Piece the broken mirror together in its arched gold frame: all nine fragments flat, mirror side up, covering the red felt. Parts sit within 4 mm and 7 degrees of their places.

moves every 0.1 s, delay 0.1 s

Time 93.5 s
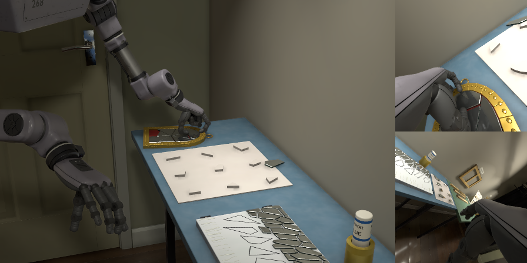C522 R449636476508591459586473456096t515488623i526605624m505606625r484606622l460602603e343593520 L494676685501600498408500460021t515478609i523429610m505455563r488457556l472460551e419567682

L500498500t500502500i500498500
L500497500t500502500i500497500m500500501
L500493500t500504500i500496500m500501504r500501503l500501502
L502489498500501501500m500501506r500502505l501502505
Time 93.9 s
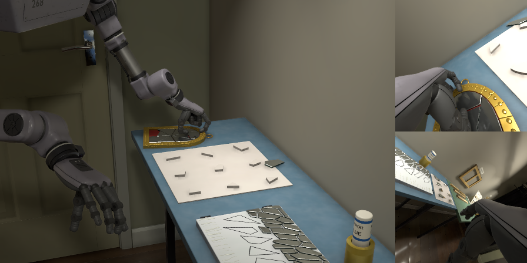C522 R449636476508591459586473456096t515488623i526605624m505606625r484606622l460602603e343593520 L494676685501600498408500460024t515479609i523427610m505455564r488457557l472460552e419566683

L510485491500504500500i500499499m500500506r500502506l501502505
L519484483500508500500t501500499m500500506r500501505l500501504
L529487473501512500500m500501504r500501504l500500503
L535491468501515500500m500501503l500500502
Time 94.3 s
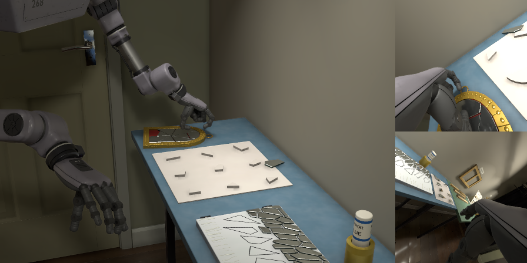C522 R449636476508591459586473456096t515488623i526605624m505606625r484606622l460602603e343593520 L499669680500600498405499467027t515482609i523425609m505456572r489459564l473462558e423563686

L538495464500517500500
L537498465500517500500
L536500467500516501500
L537501466500516501500
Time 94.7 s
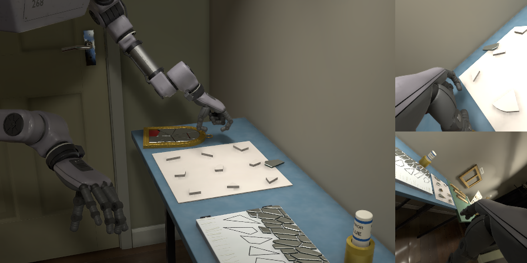C522 R449636476508591459586473456096t515488623i526605624m505606625r484606622l460602603e343593520 L513668667499600498401499487026t516482608i523425609m505457574r489460566l473462559e427569682

L537501467500516501500
L538501466500516501500
L539501465500517502500
L539501465500518502500
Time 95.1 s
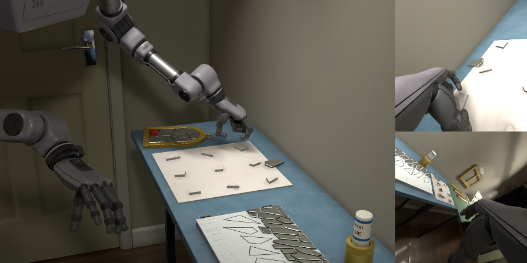C522 R449636476508591459586473456096t515488623i526605624m505606625r484606622l460602603e343593520 L530668651497600498401497514026t516482608i523425609m505457574r489460566l473462559e439583670

L539503464499518502500
L537505466498516502500
L537509467498516502500
L533513471499515502500
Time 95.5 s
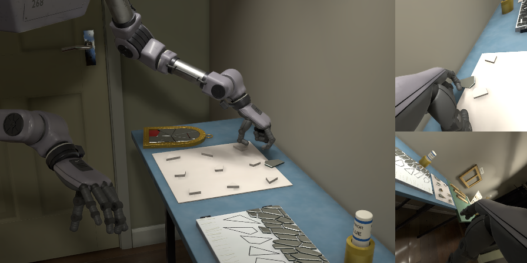C522 R449636476508591459586473456096t515488623i526605624m505606625r484606622l460602603e343593521 L547670636493600497408495538026t516482608i523425609m505457574r489460566l473462559e456591655

L521516480499510501500
L509517490
L501515497500501500500
L500508500
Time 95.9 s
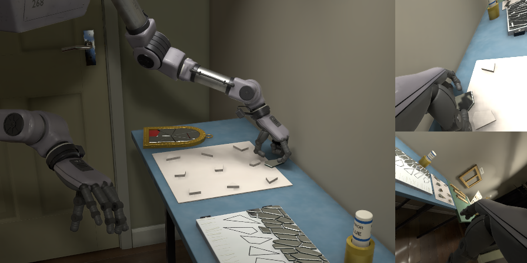C522 R449636476508591459586473456096t515488623i526605624m505606625r484606622l460602603e343593520 L554677628491600496413494549026t516482608i523425609m505457574r489460566l473462559e465593645

L500503501
hold
hold
L500500500
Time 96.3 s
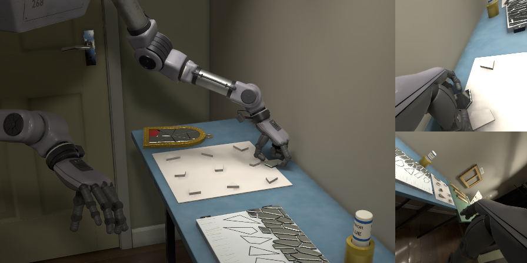C522 R449636476508591459586473456096t515488623i526605624m505606625r484606622l460602603e343593520 L554678628491600496413494549026t516482608i523425609m505457574r489460566l473462559e465593644

L500499500
L501494500
L501489501
L501486501
L501486501
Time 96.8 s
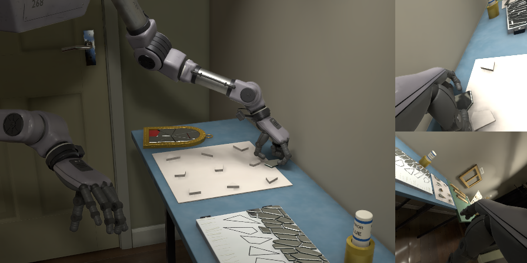C522 R449636476508591459586473456096t515488623i526605624m505606625r484606622l460602603e343593520 L554675628491600496413494549026t516482608i523425609m505457574r489460566l473462559e464592647

L501489501
L501492500
hold
L500499500
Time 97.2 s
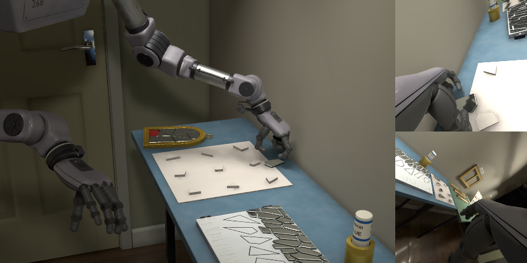C522 R449636476508591459586473456096t515488623i526605624m505606625r484606622l460602603e343593520 L555671628491600497413494549026t516482608i523425609m505457574r489460566l473462559e463592649

hold
hold
Lt504498502i500497502m500500501
Lt526483504i502481507m500501515r500501507l500501502
Lt545462496i504458504m500472545r500492533l501502514
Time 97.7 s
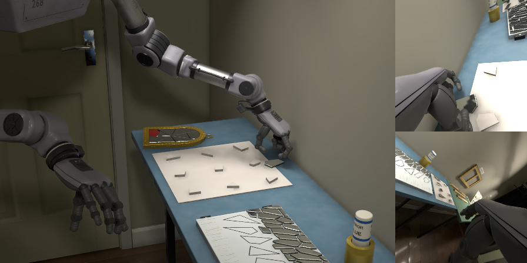C522 R449636476508591459586473456096t515488623i526605624m505606625r484606622l460602603e343593520 L555671628491600496413494549026t519481609i524423611m505457575r489460566l473462559e463592649

Lt544443480i505448493m500419544r497450553l496478540
Lt520437466i504458485m500399513r492406530l487434536
Lt495450470m500425485r491407495l484421511
Li501491492r494445476l488444489
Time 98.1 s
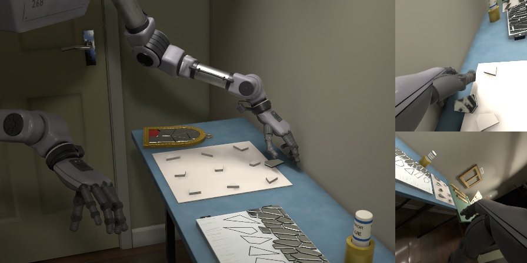C522 R449636476508591459586473456096t515488623i526605624m505606625r484606622l460602603e343593520 L554671629491600496413494549032t568408581i530363603m505360613r483381616l462406603e463592649

Lt490491496i500501500m500493495
Lt496506505i497522517m500520512r500496497l499494496
L513493499500501498500t494521511i494553527m500568515r503532512l503512505
Lt485535511i492578520m500596482r507577496l511551500
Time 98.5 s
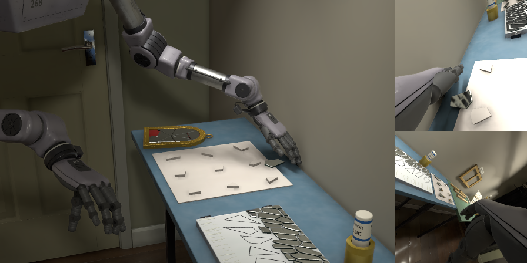C522 R448637476508591459586473456096t515488623i526605624m505606625r484606622l460602603e343593520 L553672629491600496413494548008t556406582i527385619m505382623r482376613l460398600e463592649

Lt472543503i494565506m500575454r507584462l513563475
Lt472536495i497536498m500533454r504553450l510549459
Lt480523493i499511498
Lt491509496m500501494
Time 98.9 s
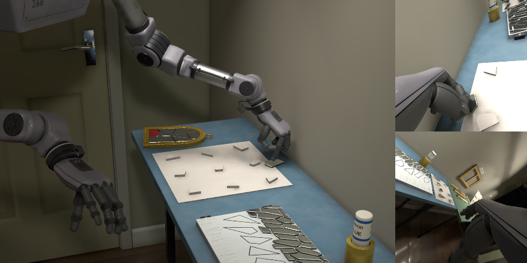C522 R449636476508591459586473456096t515488623i526605624m505606625r484606622l460602603e343593520 L555671628491600497413494549000t530449586i521447626m505456577r489459575l473462570e464592649

Lt497502498i500503499r500500494l500501494
L497495502500499500500t498502498i500505498l500500496
L493488505501496500500t498502498
L483484511502492499500i500503499r500500499
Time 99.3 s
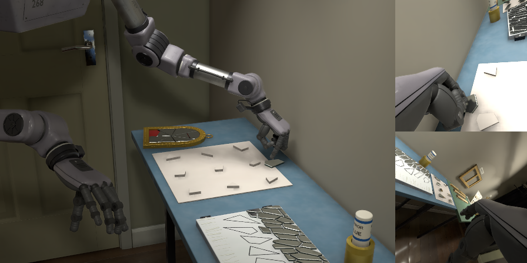C522 R449636476508591459586473456096t515488623i526605624m505606625r484606622l460602603e343593520 L554668630492600497412494547000t522455581i520452624m505457575r489460567l473463560e461591651

L470484518502485499500
L460488524503480498500
L455492527503478498500i500501500
L453495527504477497500
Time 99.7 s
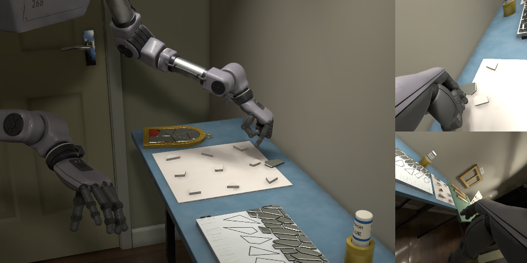C522 R449636476508591459586473456096t515488623i526605624m505606625r484606622l460602603e343593520 L541663638494600499404494526000t521456580i520453624m505457575r489460566l473463560e449588662

L454497527504477496500i500500501
L452498528505476496500
L451499529505476496500
L452500528505476495500
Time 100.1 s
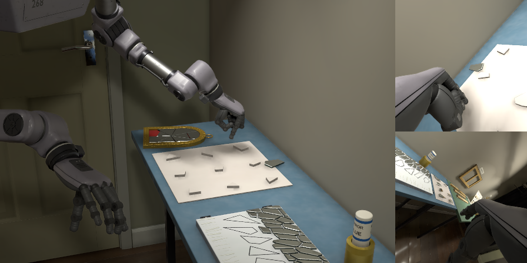C522 R449636476508591459586473456096t515488623i526605624m505606625r484606622l460602603e343593520 L522662650499600505400499492000t521456580i520454624m505457575r489460566l473463560e430581672

L451501528506476494500
L451501529507476493500
L452501529507476493500
L452501529507476492500
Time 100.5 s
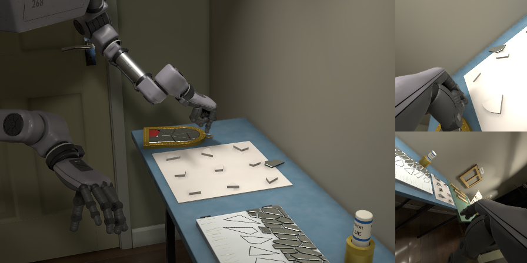C522 R449636476508591459586473456096t515488623i526605624m505606625r484606622l460602603e343593520 L502661662505599514409510459000t521456580i520454624m505457575r489460566l473463560e415575675

L451502529508476491500
L451503528508477490500
L451503528508477489500
L453505528508478489500
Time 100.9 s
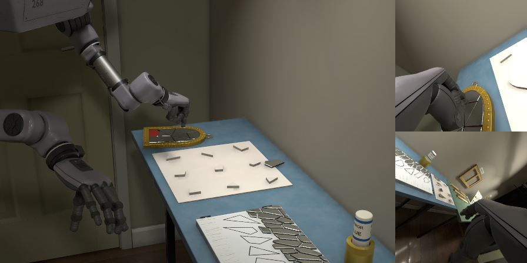C522 R449636476508591459586473456096t515488623i526605624m505606625r484606622l460602603e343593520 L482662674512596527431527433000t521456580i520454624m505457575r489460566l473463560e401572671

L454509528508478488500
L459513524507481488500
L467517518506485490500
L480517512504490493500
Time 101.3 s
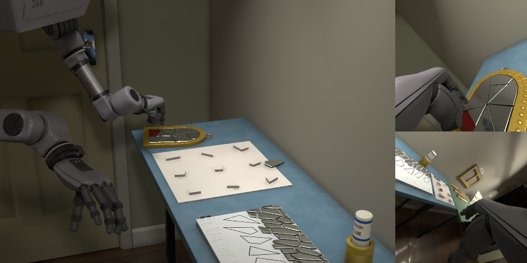C522 R449636476508591459586473456096t515488623i526605624m505606625r484606622l460602603e343593520 L464666686518590541458544421000t521456580i520454624m505457575r489460566l473463560e393574663

L492513507
L500507504
L501503502
hold
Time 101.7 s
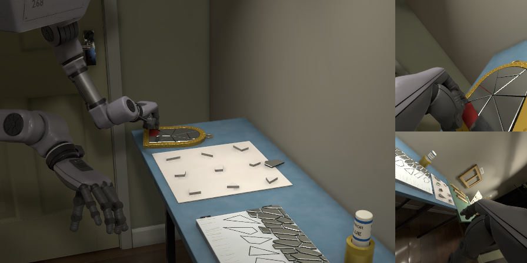C522 R449636476508591459586473456096t515488623i526605624m505606625r484606622l460602603e343593520 L461670689519588544466548419000t521456580i520454624m505457575r489460566l473463560e394578659

hold
L500503500
L500506500
L500507500
L501506500500499501500
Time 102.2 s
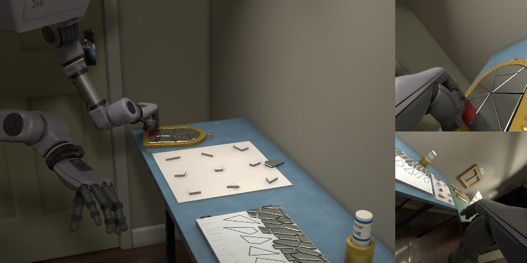C522 R449636476508591459586473456096t515488623i526605624m505606625r484606622l460602603e343593520 L461672689519588544466548419000t521456580i520454624m505457575r489460566l473463560e395579658

L500506501
L500505500
L502503500
L503501499
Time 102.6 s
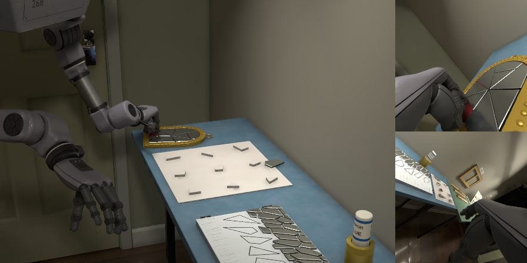C522 R449636476508591459586473456096t515488623i526605624m505606625r484606622l460602603e343593520 L461674689518588544466548419000t521456580i520454624m505457575r489460566l473463560e396580657

L503500500
L501499500
L500497500
L498493500
